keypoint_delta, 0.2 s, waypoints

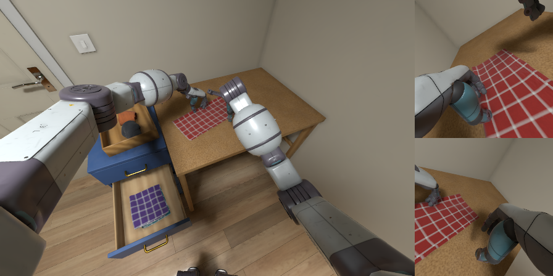R 137 571 610, 0 100 0, 50 0 86, 49, tips 21 23 153, 30 93 155, 6 93 154. L -55 668 776, -1 100 0, -77 0 -64, 45, tips 21 -25 153, 30 -90 155, 6 -91 155. Base. Head 3 52. Camera 1493, 0 78 62, 100 0 0

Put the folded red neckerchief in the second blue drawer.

R500500500498500496502500504t500500500i500500500m500501500 L500503501t500499500i500500500m500500500 B500500500
